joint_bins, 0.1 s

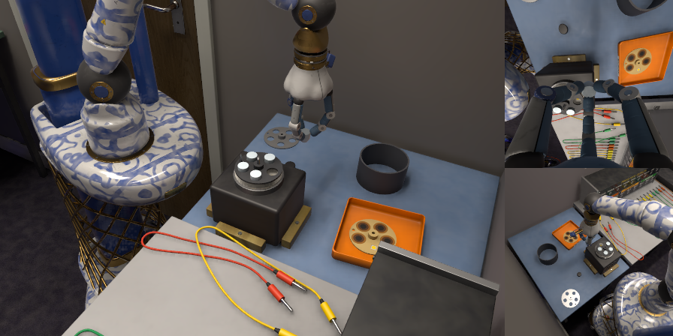R joints -56 19 -26 101 9 62 40, 421 251 975, 1 0 -100, 98 -22 1, 18, tips 0 -17 146, 15 8 147, -16 8 146. Torso joints 474. Base. Camera 921 -311 1516, -58 49 -65, 65 76 -1

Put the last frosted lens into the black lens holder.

133 121 126 139 125 123 121 6 128 128 128 128 128 128 128 128 128 128 128 128 128
